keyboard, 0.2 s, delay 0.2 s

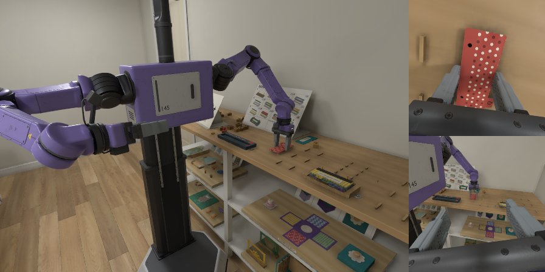R -143 178 558, 72 7 69, 68 -23 -69, 94. L 384 484 1091, 0 100 0, -62 0 78, 55. Base. Camera 505, -2 35 94, 100 5 0

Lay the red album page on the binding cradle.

L> d6 r15 s36 q7 x10
